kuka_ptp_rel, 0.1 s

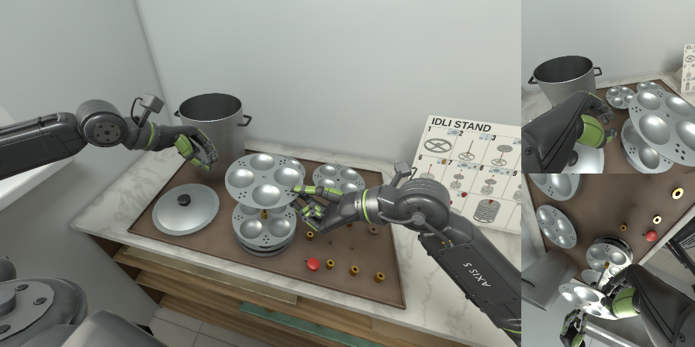R joints 52 26 -52 114 -105 65 -13, 426 92 1085, 13 99 4, 0 4 -100, 0, tips 15 42 123, 25 52 126, 2 53 125, -10 43 56, -22 42 51. L joints 57 97 -55 124 93 -40 53, 424 312 1098, 11 -58 -81, -98 -19 0, 12, tips 15 -33 124, 24 -60 125, 6 -61 125, -10 -40 66, -22 -39 59. Torso joints 465. Base. Camera 98 35 1440, 67 29 -68, 40 -92 0

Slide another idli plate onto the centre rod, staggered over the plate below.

R: PTP_REL {A1 -0.27, A2 -0.02, A3 -0.15, A4 -0.21, A5 -0.16, A6 -0.25, A7 -0.33}
R: SET_middle({middle_x 0.1, middle_y 1.6, middle_z 1.8})
L: GRIP(12.2)
